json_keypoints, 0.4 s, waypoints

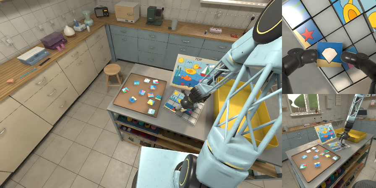R 547 -48 56, 23 8 -97, 45 -89 4, 41, tips 0 -33 158, 30 117 164, 0 32 160, -30 116 164. Base. Camera 15 214 843, 62 8 -78, 13 -99 0
{"arm": {"points": [519.2, -56.9, 172.5, 533.3, -20.3, 55.0, 560.8, -74.8, 57.3], "thumb": [0.0, -32.6, 158.4], "index": [30.3, 116.7, 163.9], "middle": [0.0, 31.8, 160.4], "ring": [-30.3, 115.9, 164.1]}, "base": [0.0, 0.0, 0.000]}

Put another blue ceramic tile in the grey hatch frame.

{"arm": {"points": [492.3, -62.3, 168.5, 524.1, -48.4, 51.4, 517.3, -93.9, 53.2], "thumb": [0.0, -30.3, 157.5], "index": [30.3, 119.5, 161.6], "middle": [0.0, 29.1, 159.3], "ring": [-30.3, 115.8, 164.2]}}
